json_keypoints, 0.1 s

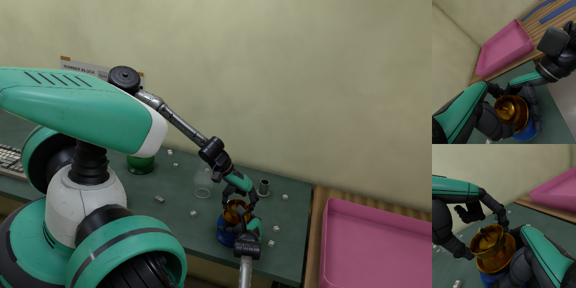R 522 73 64, 2 86 -51, 100 -2 0, 96, tips 16 -19 118, 22 100 126, 4 102 127, -12 101 122, -28 99 105. L 515 76 128, 0 2 -100, -84 55 1, 60, tips 13 -10 124, 23 -86 125, 4 -85 125, -10 -42 56, -22 -41 51. Base. Camera -111 -606 868, 52 70 -49, 83 -55 11
{"right": {"points": [520.2, -30.9, 124.6, 464.3, 73.6, 63.6, 580.3, 71.5, 64.0], "thumb": [16.0, -19.0, 118.4], "index": [22.3, 99.7, 126.2], "middle": [4.5, 102.0, 126.6], "ring": [-11.9, 101.5, 122.5], "little": [-27.9, 99.4, 104.9]}, "left": {"points": [514.9, 74.1, 247.9, 481.5, 98.2, 128.2, 548.6, 54.2, 127.5], "thumb": [12.7, -10.3, 124.3], "index": [22.7, -86.1, 125.4], "middle": [4.3, -85.0, 125.3], "ring": [-10.2, -41.6, 56.5], "little": [-21.7, -41.0, 51.5]}, "base": [0.0, 0.0, 0.000]}

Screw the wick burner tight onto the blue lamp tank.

{"right": {"points": [520.7, -28.5, 120.2, 467.1, 75.6, 59.3, 577.0, 73.9, 58.9], "thumb": [13.5, -5.7, 122.2], "index": [20.0, 81.5, 129.3], "middle": [5.4, 93.6, 127.4], "ring": [-11.0, 99.2, 122.8], "little": [-28.0, 99.4, 104.4]}, "left": {"points": [513.7, 71.3, 248.6, 494.1, 97.2, 128.5, 535.6, 46.4, 128.7], "thumb": [20.0, -40.6, 118.2], "index": [21.9, -71.7, 124.5], "middle": [5.4, -69.9, 122.4], "ring": [-10.6, -41.8, 56.4], "little": [-21.2, -40.9, 51.5]}}
